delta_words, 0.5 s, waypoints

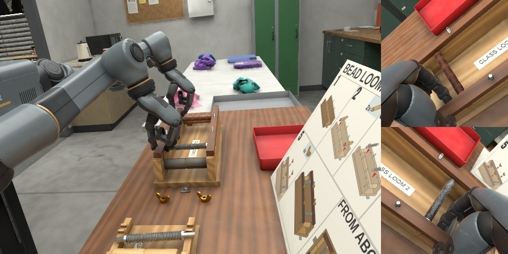R -102 280 660, -28 96 2, 95 28 -11, 4, tips 17 32 123, 25 62 124, 6 43 72, -13 40 63. L -69 279 941, -27 96 3, -95 -27 12, 5, tips 17 -32 123, 25 -62 125, 6 -44 72, -13 -40 64. Camera 370, -4 34 94, 99 10 0

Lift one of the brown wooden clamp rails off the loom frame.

R left 1 up 32 away 1 tipaway 0 close 4t501511497i499488496m500500494r500501494 L up 32 away 1 tipaway 0 close 5t501489497i499514495m500500495r500500495
